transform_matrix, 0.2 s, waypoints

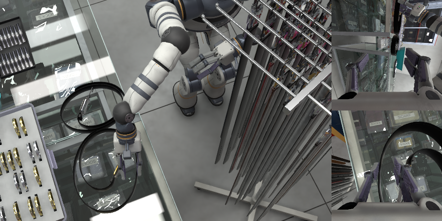R 539 -515 36, 51 -15 -85, -29 -96 0, 38. L 288 -175 55, 13 -94 -31, 4 -30 95, 91. Camera 1025 -557 1559, -39 14 -91, 36 93 -1
right matrix: 0.811 -0.294 0.506 0.539 -0.252 -0.956 -0.153 -0.515 0.529 -0.004 -0.849 0.036; gripper: 0.038
left matrix: 0.991 0.041 0.126 0.288 0.132 -0.303 -0.944 -0.175 -0.001 0.952 -0.305 0.055; gripper: 0.091

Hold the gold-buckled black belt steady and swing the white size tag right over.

right matrix: 0.812 -0.289 0.507 0.540 -0.243 -0.957 -0.155 -0.514 0.530 0.003 -0.848 0.059
left matrix: 0.991 0.041 0.126 0.287 0.132 -0.303 -0.944 -0.175 -0.001 0.952 -0.305 0.056
